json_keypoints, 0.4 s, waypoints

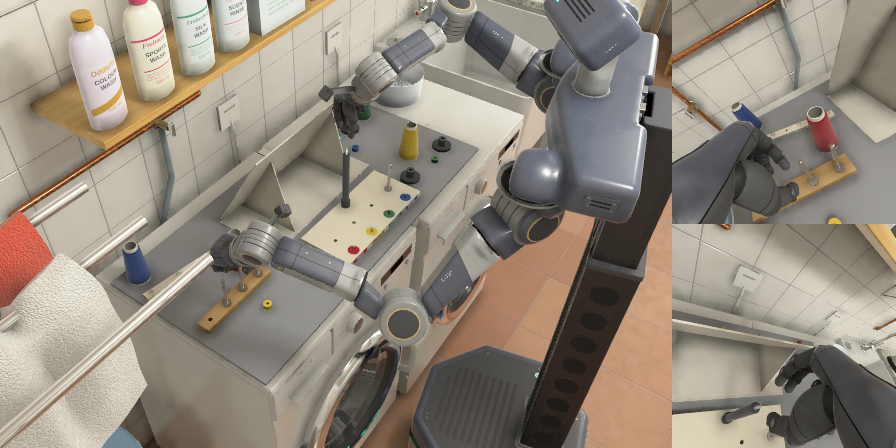R 534 -55 278, -1 0 -100, 70 -71 0, 32, tips 15 24 125, 24 70 126, 6 71 126, -10 40 66, -21 39 60. L 634 321 135, 0 -22 -97, -97 22 -5, 8, tips 15 -31 124, 15 -63 126, 6 -43 74, -10 -40 66, -22 -39 60. Base. Camera 68 1162 1229, 27 -66 -70, -93 -38 0
{"right": {"points": [534.7, -55.0, 398.3, 515.4, -37.0, 278.5, 551.7, -73.7, 278.2], "thumb": [14.9, 23.7, 124.7], "index": [23.9, 70.0, 125.5], "middle": [5.9, 70.6, 125.9], "ring": [-10.1, 40.3, 66.0], "little": [-21.5, 39.0, 59.9]}, "left": {"points": [634.6, 348.0, 252.5, 620.7, 324.4, 134.8, 647.5, 318.3, 136.1], "thumb": [14.9, -30.7, 124.5], "index": [15.3, -63.2, 125.6], "middle": [5.9, -43.3, 73.7], "ring": [-9.7, -40.4, 66.0], "little": [-21.6, -38.8, 59.6]}, "base": [0.0, 0.0, 0.000]}

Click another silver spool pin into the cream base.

{"right": {"points": [534.9, -55.0, 398.4, 515.4, -37.0, 278.6, 551.8, -73.7, 278.3], "thumb": [15.0, 23.0, 124.5], "index": [23.9, 70.2, 125.6], "middle": [6.0, 70.5, 125.9], "ring": [-10.1, 40.4, 66.1], "little": [-21.2, 39.0, 59.9]}, "left": {"points": [663.6, 380.0, 248.6, 650.5, 356.8, 130.7, 677.4, 350.7, 132.2], "thumb": [14.7, -30.8, 124.3], "index": [15.2, -63.1, 125.5], "middle": [5.7, -43.4, 73.3], "ring": [-9.7, -40.5, 65.3], "little": [-21.4, -38.7, 59.6]}}
